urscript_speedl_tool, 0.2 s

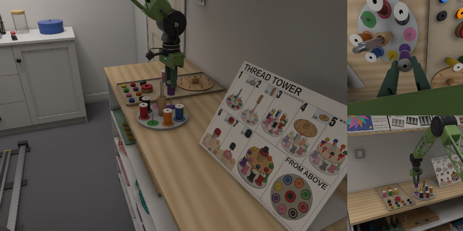R -10 444 1046, 0 100 0, -47 0 88, 30. Base. Camera 1369, 0 48 88, 100 0 0

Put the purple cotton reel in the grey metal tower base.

speedl(in_tool([0.001, -0.005, 0.015, 0.00, 0.00, 0.00]), a=5)
rq_move(255)
set_base([0.000, 0.000, 0.00])
